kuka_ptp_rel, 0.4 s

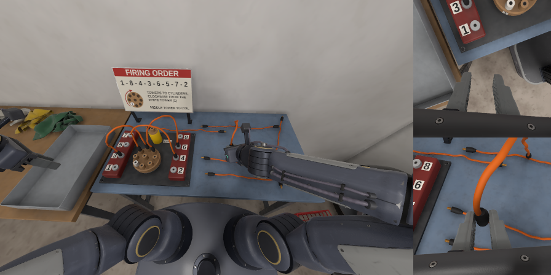R joints -17 -2 18 141 -74 26 75, 363 -85 218, 65 20 -73, 30 -95 1, 17. L joints -20 -28 -47 95 -29 88 -57, 217 499 312, 18 -8 -98, -43 -90 0, 28. Torso joints 495. Base. Head 3 53. Camera 45 4 701, 60 3 -80, 5 -100 0

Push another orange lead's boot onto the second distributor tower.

R: PTP_REL {A1 -14.02, A2 10.80, A3 12.90, A4 -1.91, A5 -3.32, A6 12.96, A7 19.33}
R: GRIP(0.3)
